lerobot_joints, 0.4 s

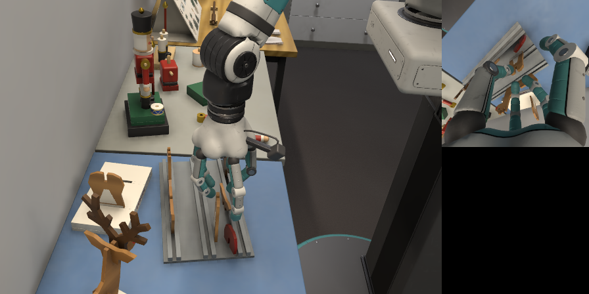R joints -39 44 103 0 34 32, 470 335 127, 0 0 -100, 99 12 -1, 24, tips 0 -18 146, 70 -23 147, 12 17 147, -12 17 147, -70 -23 147. Torso joints 799. Base. Camera 454 952 637, 3 -82 -57, -100 -8 6
{"j1.pos": -39.1, "j2.pos": 43.6, "j3.pos": 102.8, "j4.pos": 0.1, "j5.pos": 33.8, "j6.pos": 32.4, "grip.pos": 15, "thumb_x.pos": 0.0, "thumb_y.pos": -18.2, "thumb_z.pos": 146.4, "index_x.pos": 69.9, "index_y.pos": -22.5, "index_z.pos": 147.0, "middle_x.pos": 12.4, "middle_y.pos": 17.0, "middle_z.pos": 146.6, "ring_x.pos": -12.4, "ring_y.pos": 17.1, "ring_z.pos": 146.6, "little_x.pos": -70.0, "little_y.pos": -22.5, "little_z.pos": 147.0, "t1.pos": 799.3, "forward.pos": 0.0, "left.pos": 0.0, "turn_left.pos": 0.0}

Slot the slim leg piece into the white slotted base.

{"j1.pos": -39.1, "j2.pos": 45.5, "j3.pos": 102.1, "j4.pos": 0.1, "j5.pos": 32.6, "j6.pos": 32.3, "grip.pos": 15, "thumb_x.pos": 0.0, "thumb_y.pos": -18.6, "thumb_z.pos": 146.5, "index_x.pos": 70.1, "index_y.pos": -23.0, "index_z.pos": 147.2, "middle_x.pos": 12.0, "middle_y.pos": 16.3, "middle_z.pos": 145.9, "ring_x.pos": -12.0, "ring_y.pos": 16.4, "ring_z.pos": 145.9, "little_x.pos": -70.1, "little_y.pos": -22.9, "little_z.pos": 147.2, "t1.pos": 799.2, "forward.pos": 0.0, "left.pos": 0.0, "turn_left.pos": 0.0}
